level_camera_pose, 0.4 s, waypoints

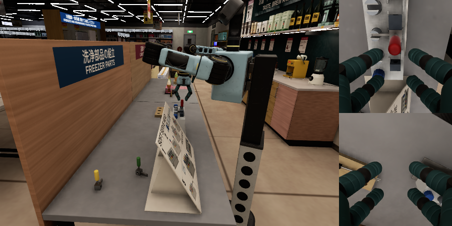R 144 254 1399, 0 100 0, 39 0 -92, 30, tips 19 -23 131, 19 23 131, -19 23 131, -19 -23 131. L 85 311 1129, -2 100 -1, 100 2 -6, 28, tips 19 22 131, 19 -22 131, -19 -22 131, -19 22 131. Base. Camera 1375, 1 34 94, 100 -2 0
R536564600500600500539500408030t500500500i500500500m500500500r500500500 L521578532498600499600502494028t500500500i500500500m500500500r500500500 B500500500

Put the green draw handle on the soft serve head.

Ri500501500m500499500 L517577529498600499600502494036t500504500i500496500m500496500r500505500
